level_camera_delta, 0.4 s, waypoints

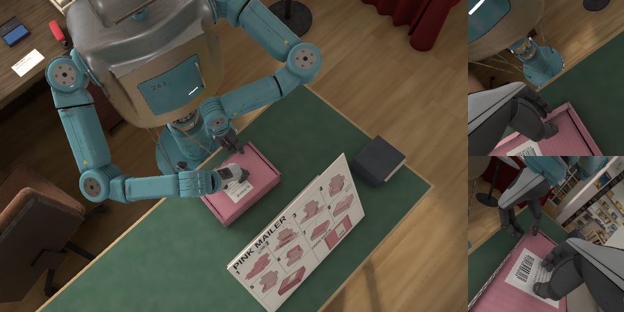R -99 1061 342, 1 100 0, 86 -1 51, 33, tips 14 23 124, 21 71 125, 4 72 125. L -81 1073 457, 52 75 -41, 58 -66 -47, 23, tips 15 -28 125, 21 -65 125, 4 -65 126. Base. Camera 1949, -8 92 37, 100 9 0

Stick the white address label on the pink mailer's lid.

R474506528501500501501t503499500i501500500m500500500 L501500500500500499499t500500500i500499500m500499500 B500500500
